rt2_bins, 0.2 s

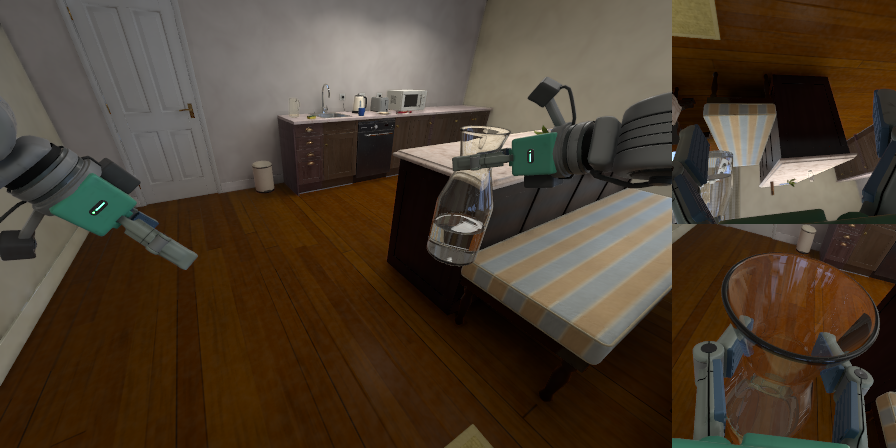R 570 -233 283, 81 47 -34, 50 -87 0, 54. L 434 250 197, 41 -34 -85, 64 77 0, 116. Base. Head 0 30. Camera 124 8 409, 87 0 -50, 0 -100 1

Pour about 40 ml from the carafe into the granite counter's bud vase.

0 129 129 128 128 128 128 158 129 129 127 128 128 128 0 130 121 109 128 128
